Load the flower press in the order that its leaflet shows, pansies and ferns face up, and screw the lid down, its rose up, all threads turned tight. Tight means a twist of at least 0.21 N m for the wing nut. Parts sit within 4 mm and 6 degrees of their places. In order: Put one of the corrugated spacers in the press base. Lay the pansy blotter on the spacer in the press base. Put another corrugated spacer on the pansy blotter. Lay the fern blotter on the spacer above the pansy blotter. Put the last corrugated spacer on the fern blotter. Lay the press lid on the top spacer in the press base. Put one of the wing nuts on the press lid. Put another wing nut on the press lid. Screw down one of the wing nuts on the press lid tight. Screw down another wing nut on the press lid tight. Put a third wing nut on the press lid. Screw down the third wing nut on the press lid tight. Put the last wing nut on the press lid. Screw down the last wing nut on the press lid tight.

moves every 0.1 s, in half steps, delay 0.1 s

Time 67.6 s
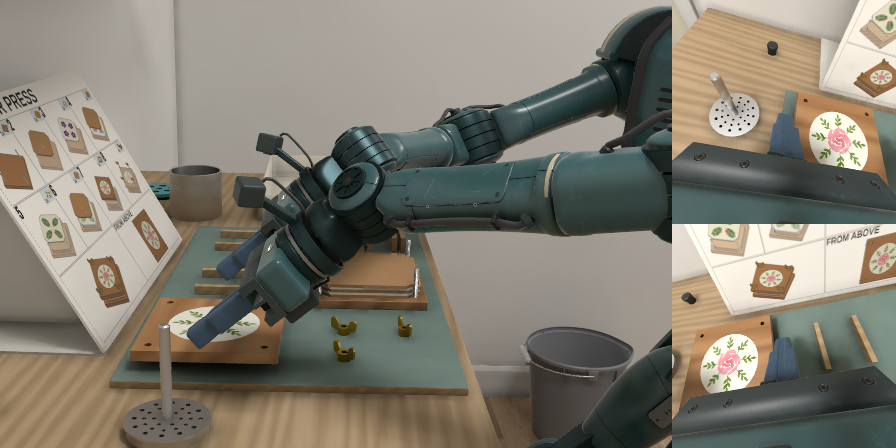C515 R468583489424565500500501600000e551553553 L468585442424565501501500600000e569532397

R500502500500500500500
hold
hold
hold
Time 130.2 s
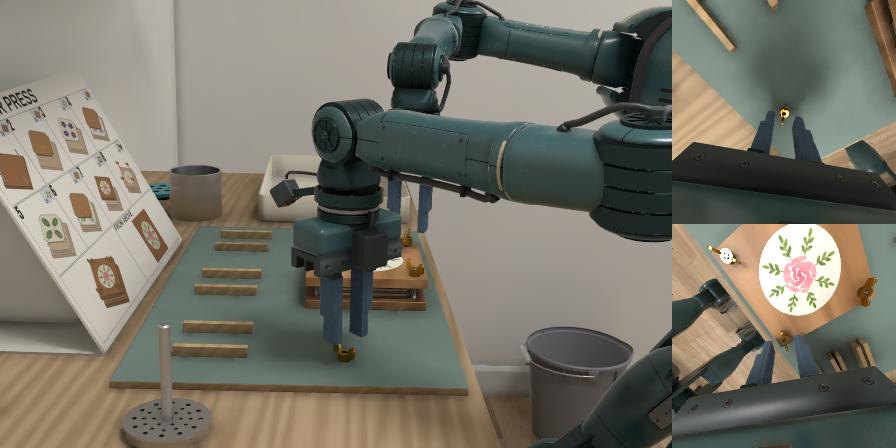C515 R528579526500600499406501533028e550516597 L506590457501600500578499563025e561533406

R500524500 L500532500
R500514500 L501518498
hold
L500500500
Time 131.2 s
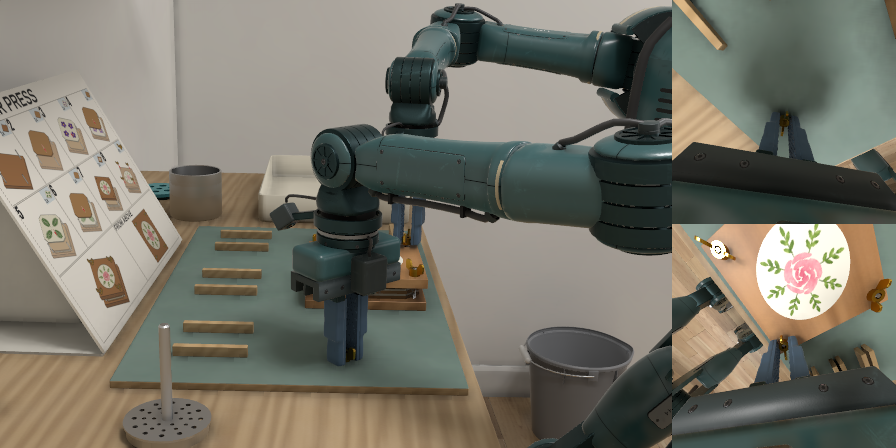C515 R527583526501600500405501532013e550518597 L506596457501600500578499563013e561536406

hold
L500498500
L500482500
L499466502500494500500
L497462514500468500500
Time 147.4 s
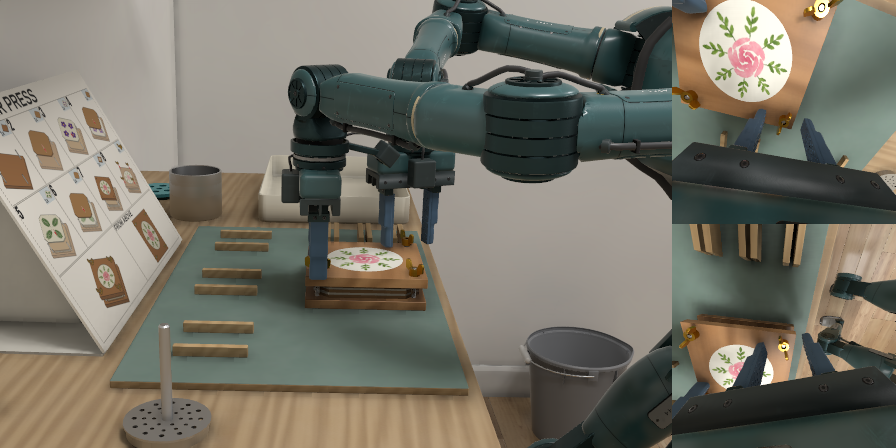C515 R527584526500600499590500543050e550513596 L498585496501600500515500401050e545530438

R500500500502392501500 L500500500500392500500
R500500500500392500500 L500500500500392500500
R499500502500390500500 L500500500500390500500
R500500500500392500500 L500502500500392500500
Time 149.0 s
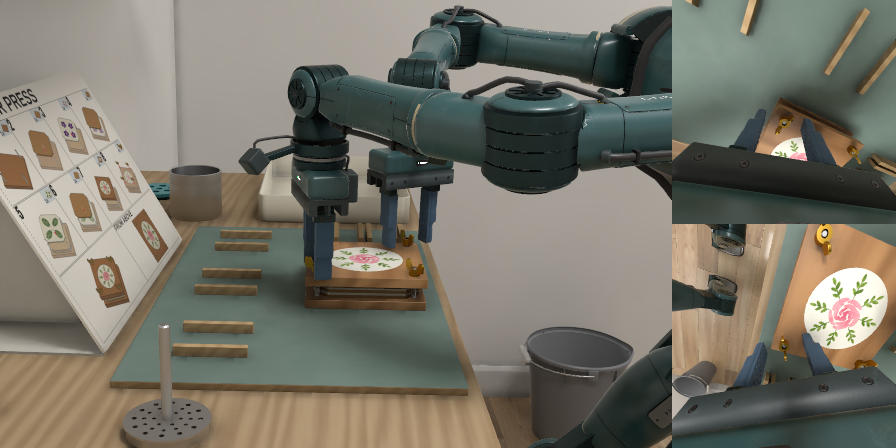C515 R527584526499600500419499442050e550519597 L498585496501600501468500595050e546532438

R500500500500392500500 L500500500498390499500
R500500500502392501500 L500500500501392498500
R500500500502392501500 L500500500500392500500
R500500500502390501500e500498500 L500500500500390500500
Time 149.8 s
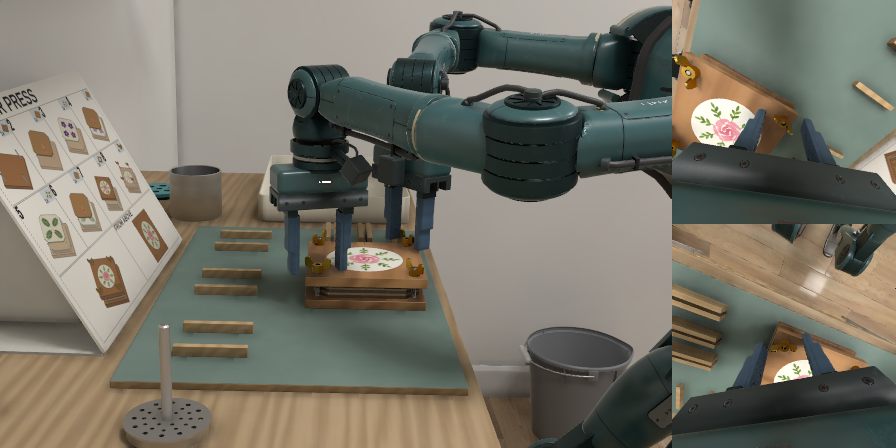C515 R527583526499600500573500432050e550521597 L498585496501600501407501463050e546534438

R500500500500438500500
R500498500500478500500 L500498500500500500500
hold
hold
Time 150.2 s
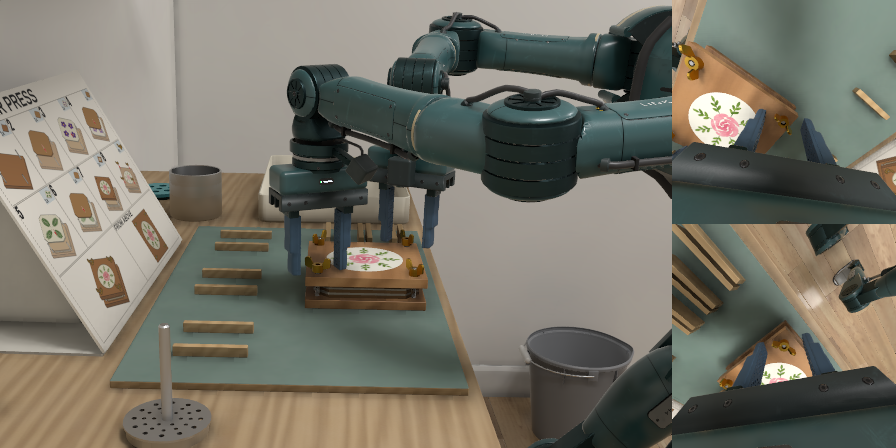C515 R527583526499600500589501455050e550522597 L498584496501600501408501461050e546534438

hold
R500500500500502500460 L500500500500500500460
R500500500500500500460 L500500500500500500460
R500500500500500500460 L500500500500500500460
R500500500500500500464 L500500500500500500464
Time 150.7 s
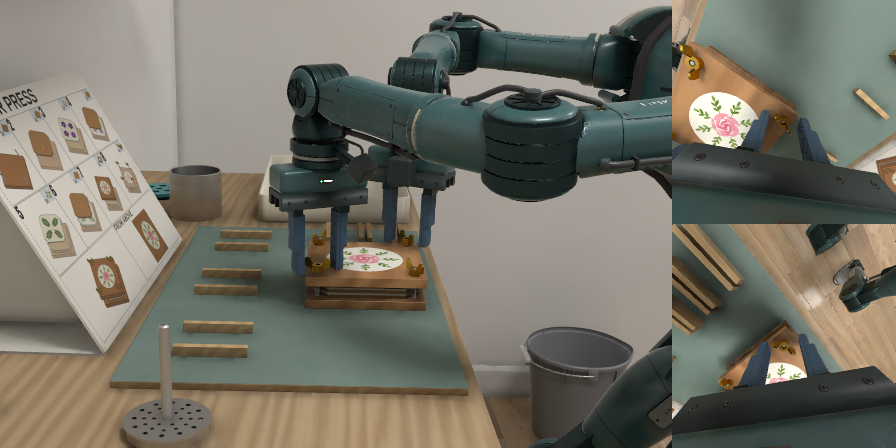C515 R527583526499600500589501455031e550522597 L498584496501600501408501462031e546534438

hold
hold
hold
hold
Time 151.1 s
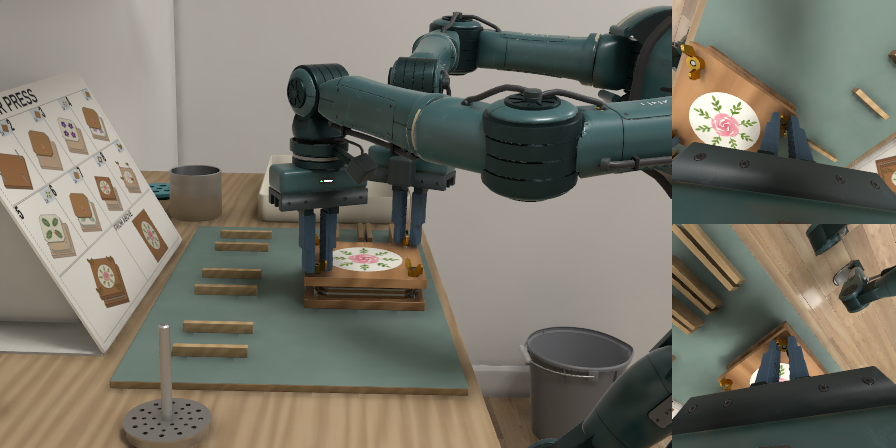C515 R527583526499600500589501455012e550522597 L498584496501600501408501461012e546534438

R500500500500528500500
R500500500500574500500e499492496
R500500500500606500500 L500500500500528500500e501494498
R500500500500616500500 L500500500500574500500
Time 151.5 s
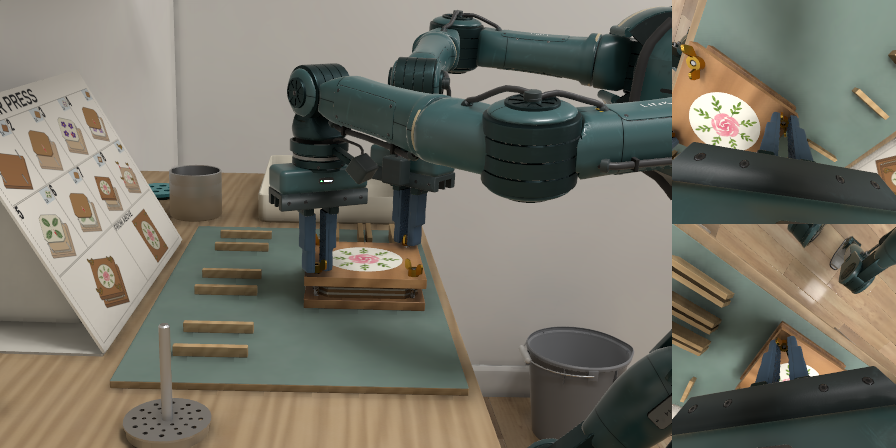C515 R527583526499600500558500419012e550520597 L498584496501600501405501469012e546533438

R500500500500618500500 L500500500500606500500
R500500500500618500500 L502500501500616500500
R499500502500616500500 L502500501500618500500
R499500502498616499500 L502500501500618500500
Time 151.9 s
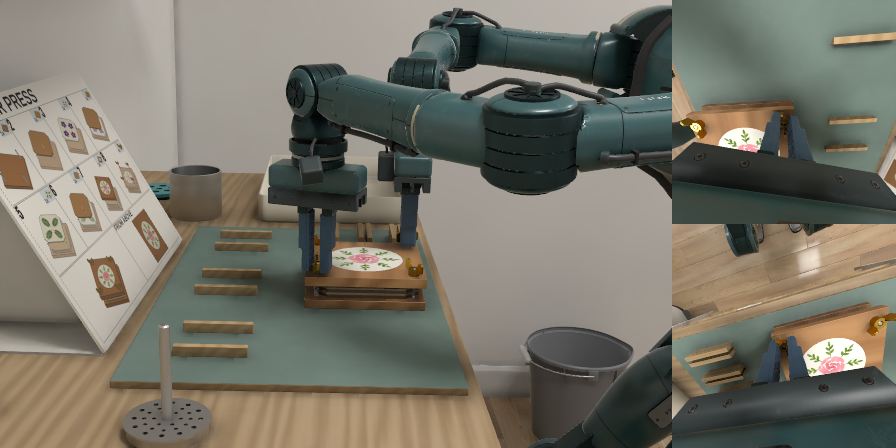C515 R527583526500600501483501401012e550520597 L498584496501600500409501541012e546532438

R498500499500618500500e501494503 L500500500500616500500
R498500499500618500500 L500500500500616500500
R500500500500616500500 L500500500500616500500
R500500500500616500500e501490498 L500500500500616500500
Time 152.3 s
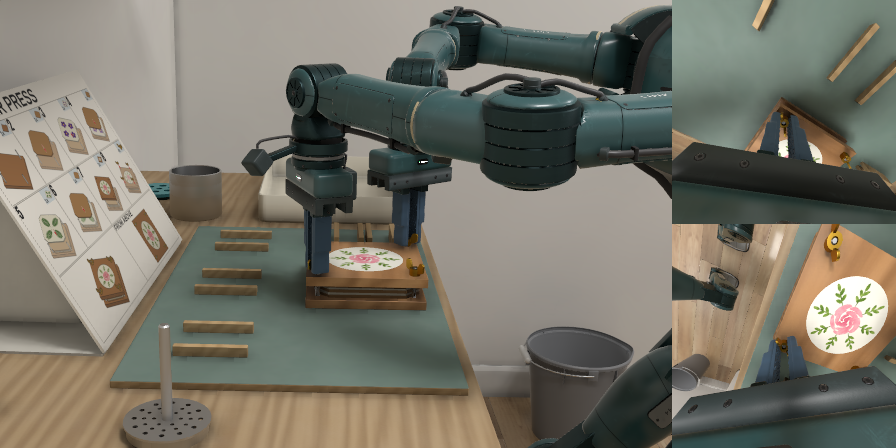C515 R527583526500600500413500451012e550519597 L498584496501600500475501597012e545531439

R500500500500618500500 L501500498502618501500
R502500501500618500500 L501500498502618501500
R502500501500618500500 L499500497500618500500
R502500501500618500500e501490498 L499500497500616500500
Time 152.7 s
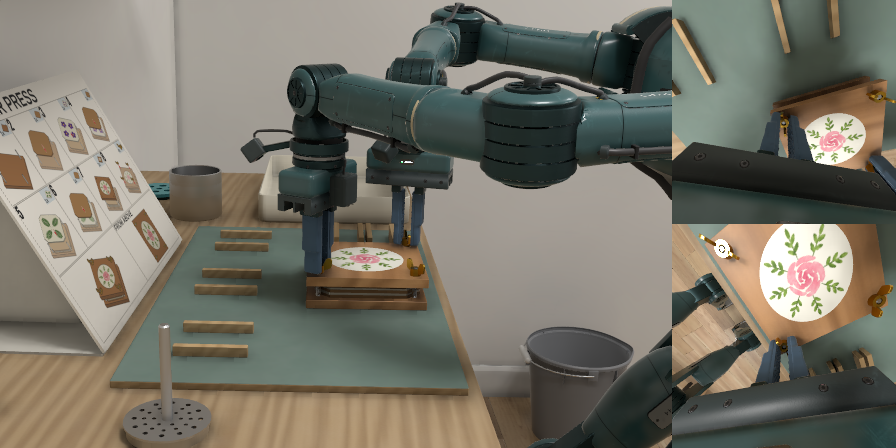C515 R527583526500600500408501538012e550518597 L498584497501600500560499580012e545531438

R502500501500616500500 L499500497500616500500
R502500501500616500500 L499500497500618500500
R502500501500616500500 L497500497500616500500
R502500501500618500500e501490498 L497500497502616501500
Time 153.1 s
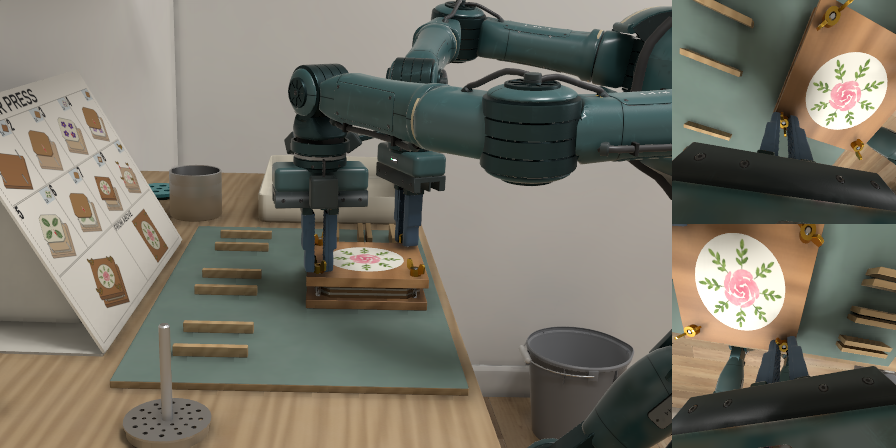C515 R527583526500600499471501596012e550516596 L498584497501600499600499503012e545530439

R502500501500618500500 L497500497502616501500
R502500501500616500500 L497500497499616502500
R502500501500616500500e501486496 L497500497499616502500
R502502501500618500500 L497500497500618500500
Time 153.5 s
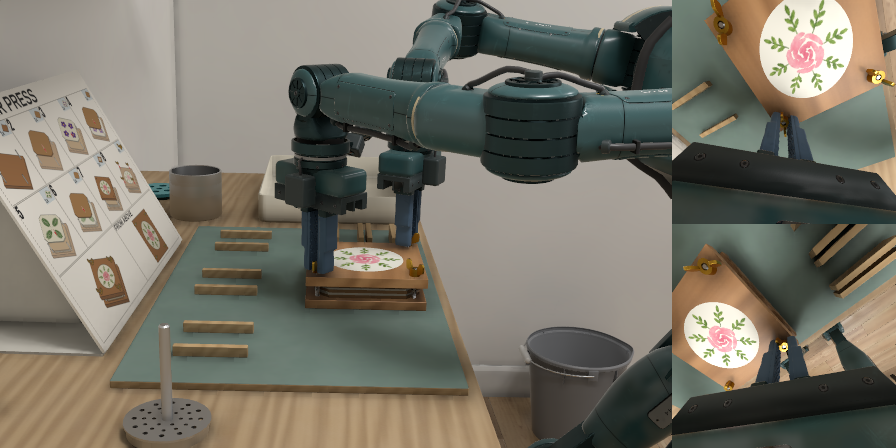C515 R527583526500600500557501582012e550515596 L498585497501600500565499424012e545530438

R502502501500618500500 L496500499502616501500
R500502500500616500500 L496500499502616501500
R500502500500590500500 L496500499501616503500
R500500500500544500500 L496500499501618503500
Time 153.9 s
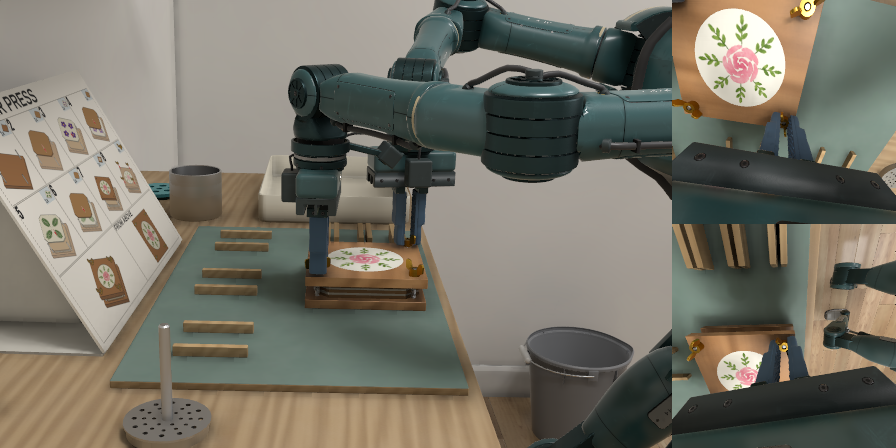C515 R527583526500600500600500510012e550512595 L498585496501600500482500402012e545529438

L496500499500590500500
L496500499500542500500
L498500499
hold
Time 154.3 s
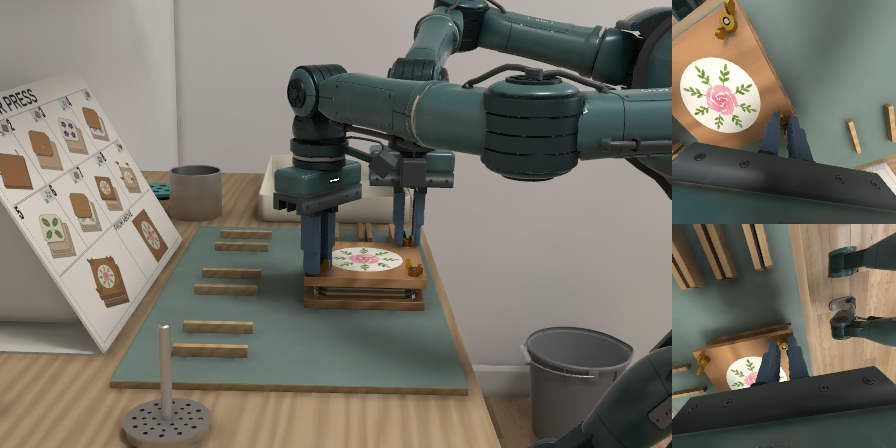C515 R527583526500600500600500499012e550512595 L498585496501600500435501424012e545529438

hold
R500500500500500500538 L498500499500500500538
hold
hold
hold
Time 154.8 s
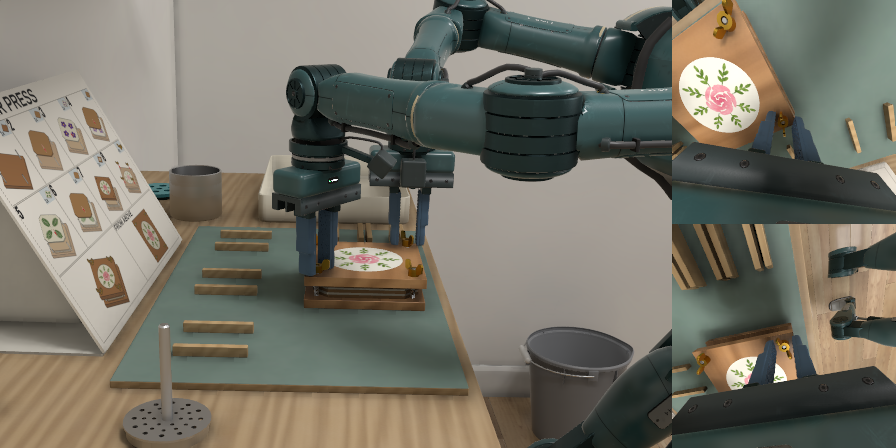C515 R527583526500600500600500499028e550512595 L498585496501600500435501424029e545529438

hold
hold
hold
hold
L500500500500476500500
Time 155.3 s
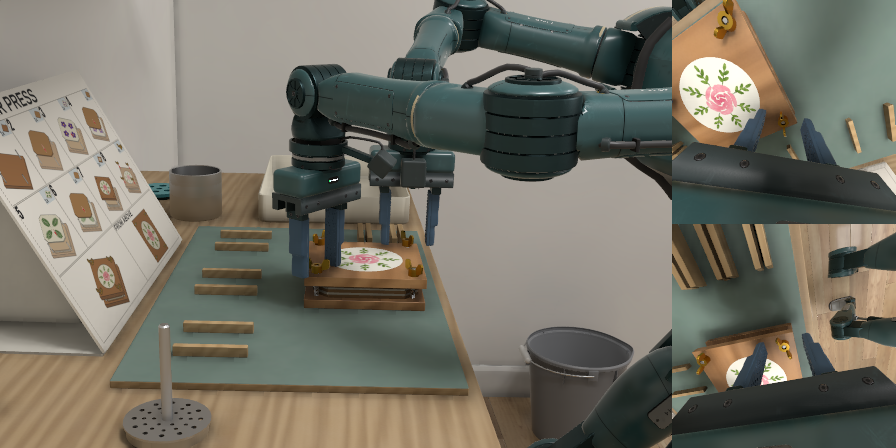C515 R527583526500600500600500499050e550512595 L498585496501600500435501424050e545529438

L500500500500430500500
R500500500500476500500 L500500500500400500500
R500500500500430500500 L500500500500394500500
R500502500500400500500e499506502 L500500500500392500500
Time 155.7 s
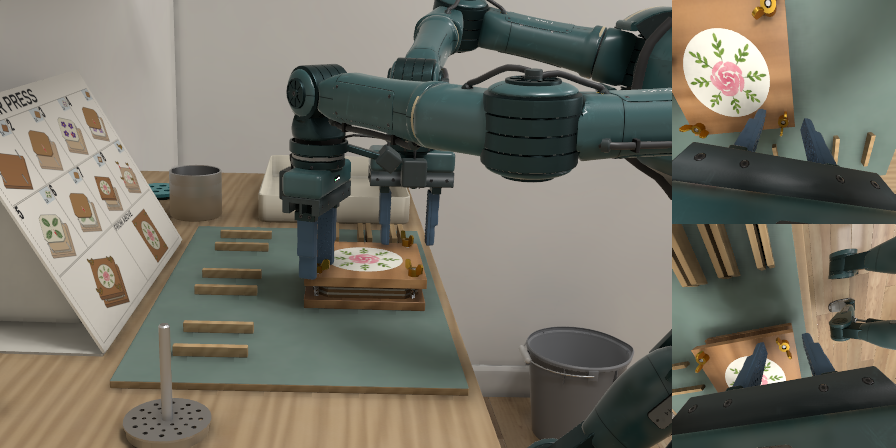C515 R527583526500600500599500514050e550513596 L498585496501600500485500401050e545530438

R500502500500394500500 L500500500500392500500
R500500500500392500500 L500500500500390500500
R500500500500392500500 L500500500500392500500
R500500500500392500500 L500500500500392500500
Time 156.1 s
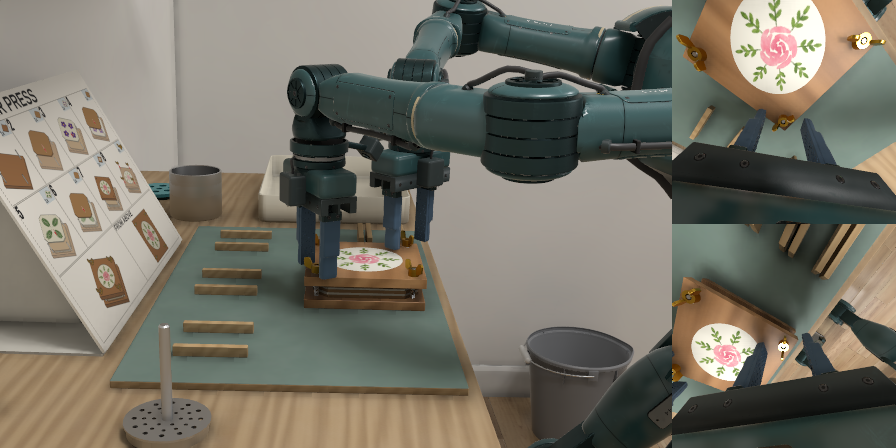C515 R527584526500600500558500582050e550515596 L498585496501600500563500422050e545530438

R500500500502392501500 L500500500500392500500
R500500500501392503500e500500500 L500500500500392500500
R500500500500390500500 L502502501500390500500
R499500502500390500500 L502502501500390500500
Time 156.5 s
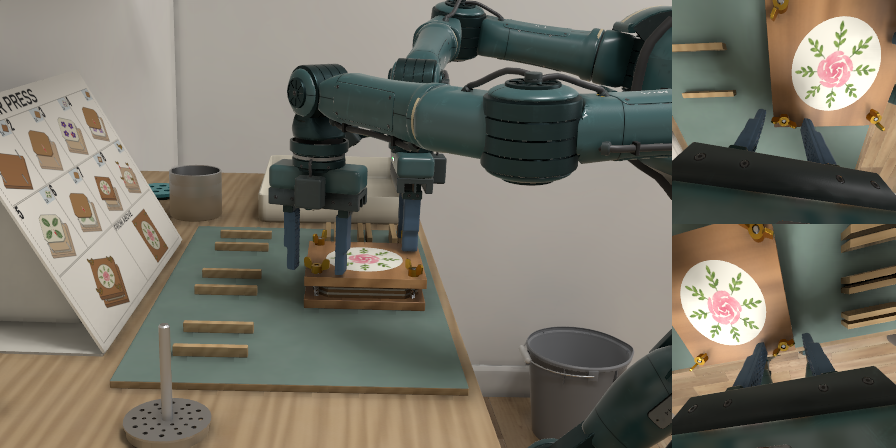C515 R527584526499600500489500599050e550515596 L498584496501600500598499483050e545530438

R500500500500392500500 L500500500500392500500
R500500500500392500500 L498500499500392500500
R500500500500392500500 L500500500500392500500
R500500500502392501500 L500500500500392500500
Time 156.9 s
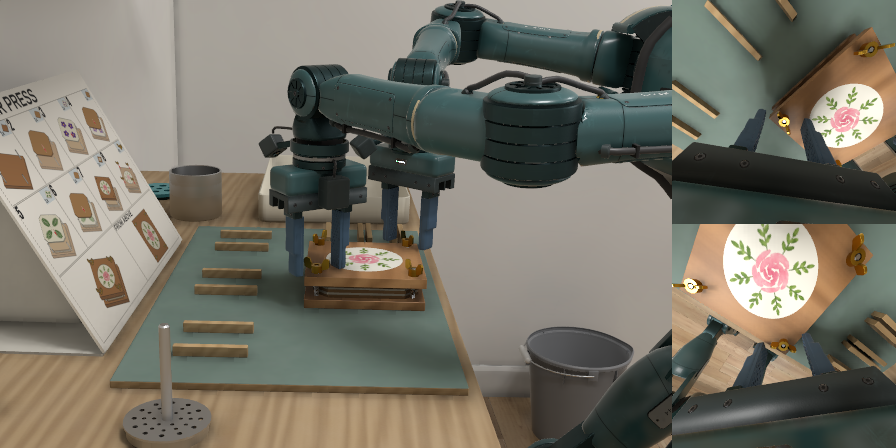C515 R527584526499600499419500558050e550517597 L498585496501600500579499562050e545531438

R500500500502392501500 L500500500500392500500
R500500500500392500500e500500500 L500500500500390500500
R500500500500392500500 L500500500500390500500
R500500500500390500500 L500500500500392500500
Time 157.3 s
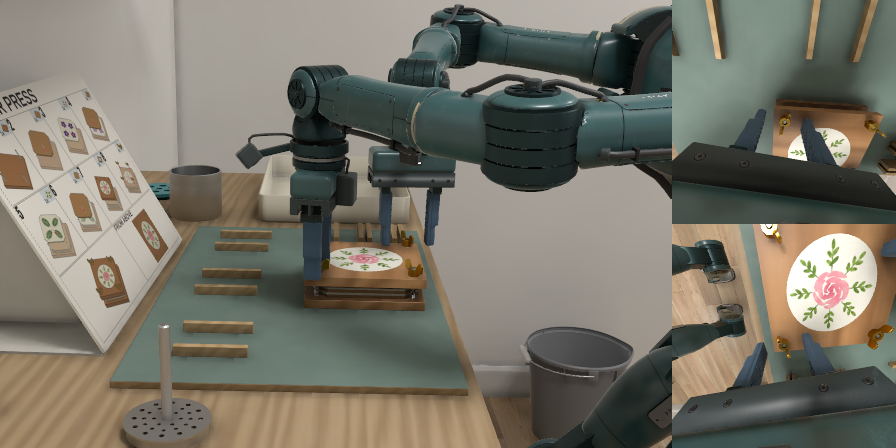C515 R527584526499600500402499480050e550518597 L498585496501600500507500600050e545531438

R500500500502392501500 L500500500500392500500
R500500500502392501500 L500500500500392500500
R501500498501390498500 L500500500500392500500
R500500500501390498500 L500500500501390498500
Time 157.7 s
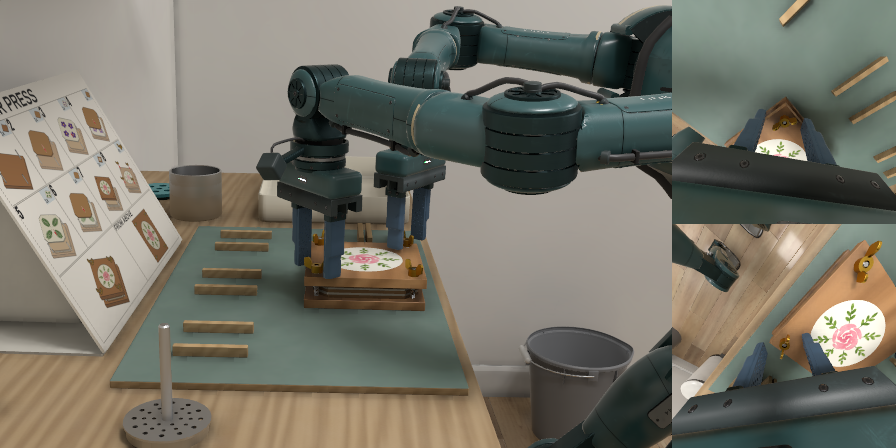C515 R527584526499600500449499414050e550520597 L498585496501600500432500573050e546532438

R500500500500392500500 L500500500501392498500
R500500500500392500500e501498503 L500500500500392500500
R500500500502392501500 L500500500500392500500e501500498
R500500500502392501500 L501500498500418500500
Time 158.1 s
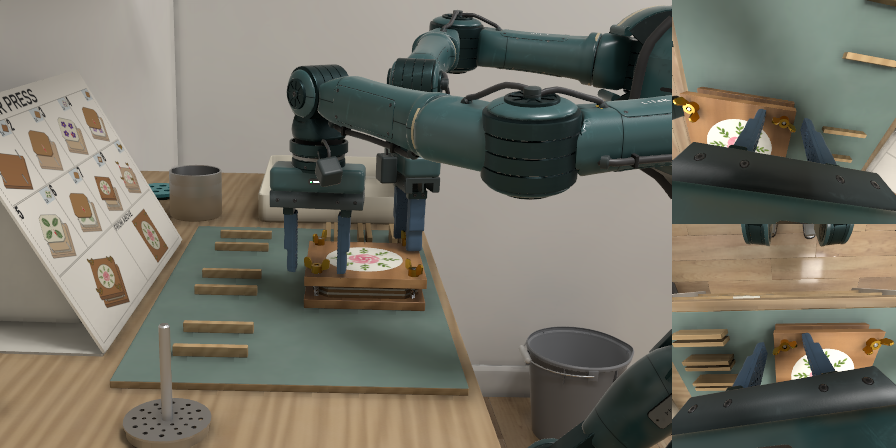C515 R527584526500600499530499405050e550521597 L498585496501600500400501498050e546533438

R500500500500392500500 L500498500500462500500
R500500500500418500500 L500500500500490500500
R500498500500462500500 L500498500
R500498500500490500500
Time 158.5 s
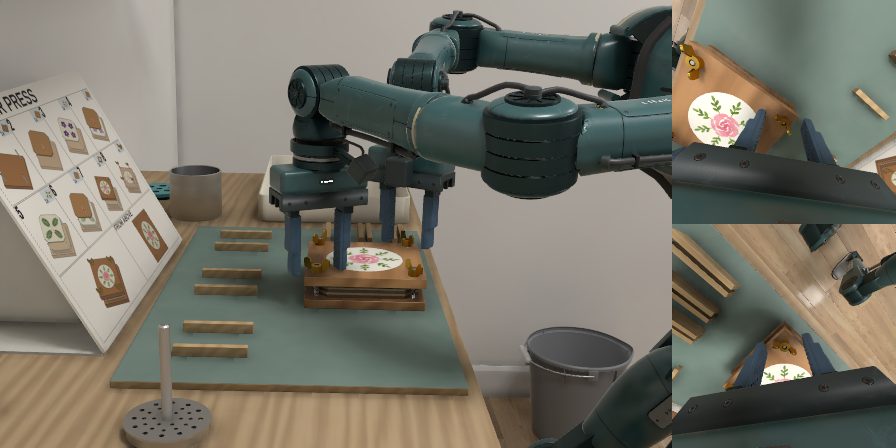C515 R527584526500600500587500450050e550521597 L498585496501600500408501461050e546533438

L500498500
hold
hold
R500500500500500500460 L500500500500500500460
R500500500500500500460 L500500500500500500460
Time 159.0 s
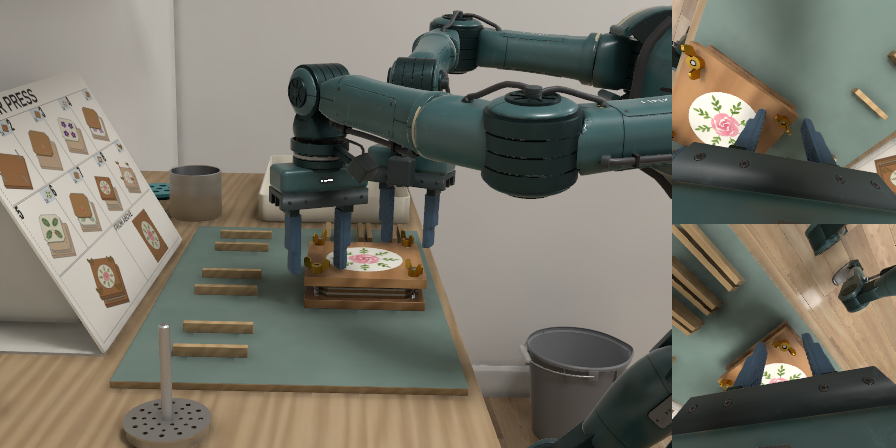C515 R527583526500600500589500454050e550521597 L498584496500600500408501461050e546533438

R500500500500500500460 L500500500500500500460
R500500500500500500460 L500500500500500500463
hold
hold
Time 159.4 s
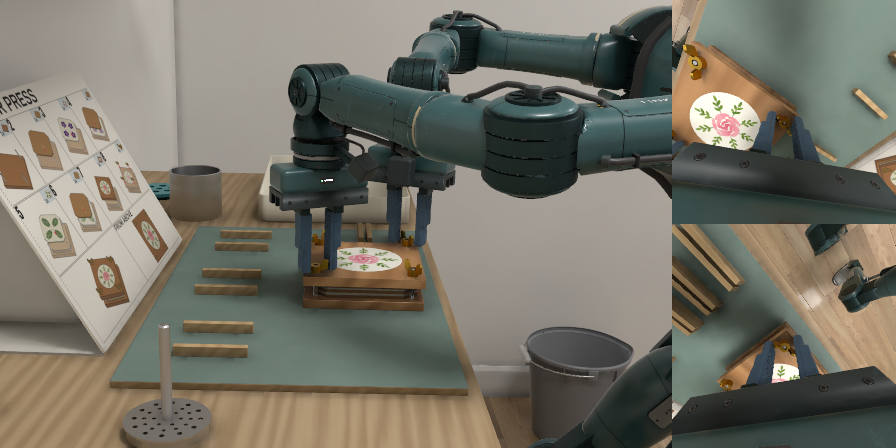C515 R527583526500600500589500455023e550521597 L498584496500600500408501461019e546533438

hold
hold
R498500499500508500500
R498500499500550500500
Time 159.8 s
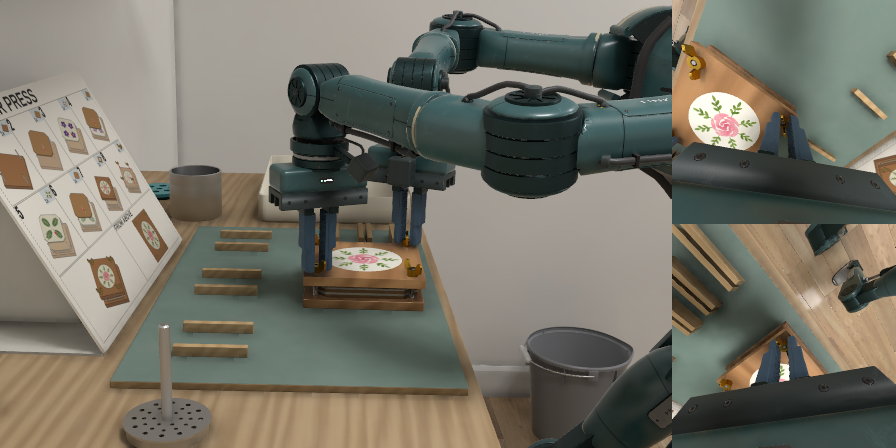C515 R527583526500600500589500455012e550521597 L498584496500600500408500461012e546533438

R498500499500594500500 L501500503501508498500
R498500499500614500500 L501500503501550498500
R498500499500620500500e499488496 L502500501500596500500
R498500499500618500500 L502500501500614500500
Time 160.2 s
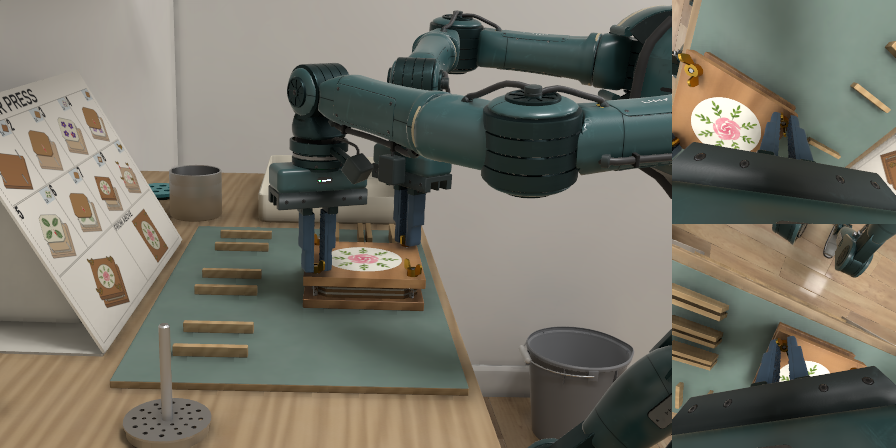C515 R527583526500600500549500413012e550521597 L498584496501600500403501476012e546533438

R498500499500618500500 L504500501500618500500
R500500500500620500500 L503500503500620500500
R500500500500618500500 L501500503500620500500
R498500499500618500500 L501500503500620500500
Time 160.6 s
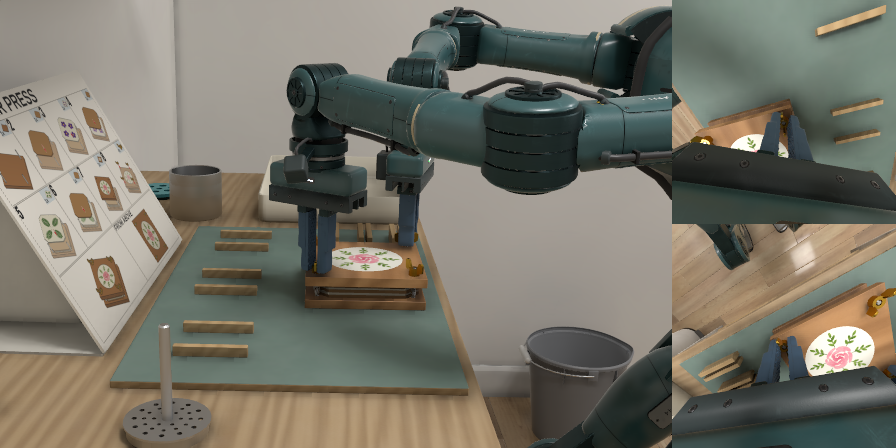C515 R527583526500600500462500407012e550519597 L498584496501600500419500559012e546532438

R500500500500618500500e501490498 L502500501500618500500
R499500502500618500500 L502500501500618500500
R500500500500616500500 L500500500500618500500
R500500500500618500500 L500500500500618500500
